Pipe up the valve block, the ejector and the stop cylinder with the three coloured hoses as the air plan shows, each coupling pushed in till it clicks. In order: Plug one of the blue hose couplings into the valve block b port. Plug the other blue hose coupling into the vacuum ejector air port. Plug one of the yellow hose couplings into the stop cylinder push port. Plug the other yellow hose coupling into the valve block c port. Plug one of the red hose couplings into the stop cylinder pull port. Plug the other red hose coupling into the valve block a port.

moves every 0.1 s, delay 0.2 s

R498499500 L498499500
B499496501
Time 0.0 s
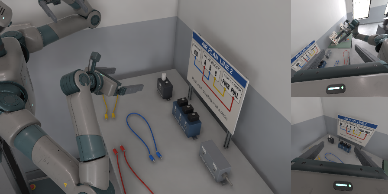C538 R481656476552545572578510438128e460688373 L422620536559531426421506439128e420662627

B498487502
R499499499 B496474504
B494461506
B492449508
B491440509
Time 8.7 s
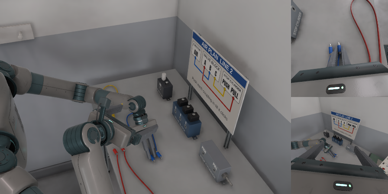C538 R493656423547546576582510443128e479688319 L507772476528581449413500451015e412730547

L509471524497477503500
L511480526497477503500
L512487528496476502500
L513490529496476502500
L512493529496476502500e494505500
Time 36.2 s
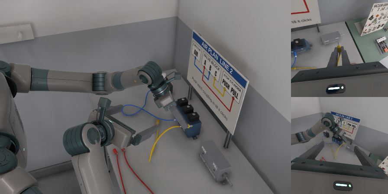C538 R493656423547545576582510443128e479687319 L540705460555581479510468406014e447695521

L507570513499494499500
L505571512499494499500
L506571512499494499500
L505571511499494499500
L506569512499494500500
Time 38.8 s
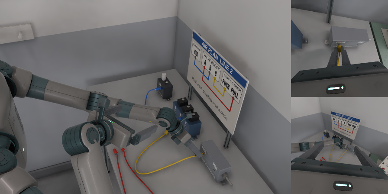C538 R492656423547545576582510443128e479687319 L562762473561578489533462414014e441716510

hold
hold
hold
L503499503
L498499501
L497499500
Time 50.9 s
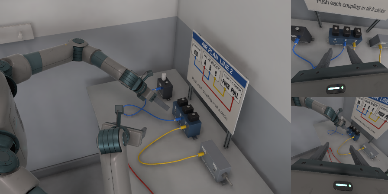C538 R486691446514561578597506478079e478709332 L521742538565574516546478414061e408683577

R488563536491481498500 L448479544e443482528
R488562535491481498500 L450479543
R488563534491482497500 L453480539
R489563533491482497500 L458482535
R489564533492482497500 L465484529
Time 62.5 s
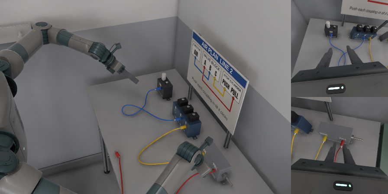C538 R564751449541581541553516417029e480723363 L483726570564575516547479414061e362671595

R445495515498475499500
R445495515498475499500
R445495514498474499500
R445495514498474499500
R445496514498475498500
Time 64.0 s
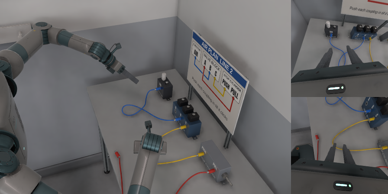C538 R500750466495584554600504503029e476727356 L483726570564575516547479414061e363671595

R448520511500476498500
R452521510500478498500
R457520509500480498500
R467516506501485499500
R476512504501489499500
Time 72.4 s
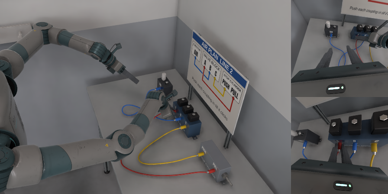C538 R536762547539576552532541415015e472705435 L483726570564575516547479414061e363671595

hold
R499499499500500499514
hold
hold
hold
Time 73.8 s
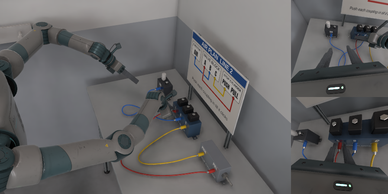C538 R536762547540576552532541415029e472705435 L483726570564575516547479414061e363671595

R494477486500500500532
R487464476
R479457471
R470457468
R464460468
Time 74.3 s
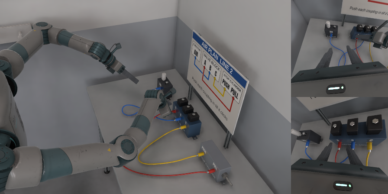C538 R534755543540576552532541415061e475706430 L483726570564575516547478414061e363671595

R463467471
R465472474
R471477479
R476481483
R482486487500500501500
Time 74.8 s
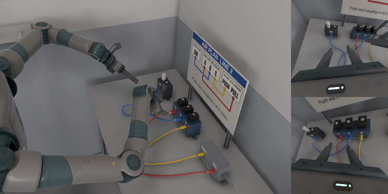C538 R519740530540576552533541415061e482709413 L483726570564575516547478414061e363671595

R487490490
R492494494
hold
R498498498
hold
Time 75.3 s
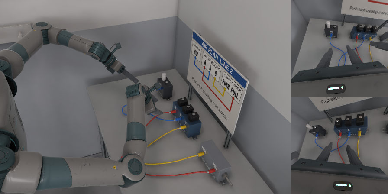C538 R514737527539576552532541415061e483709410 L483726570564575516547479414061e363671595

hold
hold
hold
hold
hold
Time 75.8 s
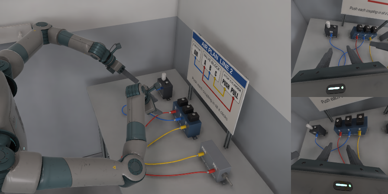C538 R514736527539576552532541415061e483709410 L483726570564575516547479414061e363671595

hold
hold
hold
hold
hold
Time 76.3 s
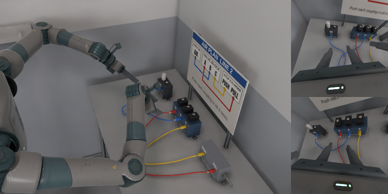C538 R514736527539576552532541415061e483709410 L483726570564575516547479414061e363671595

done
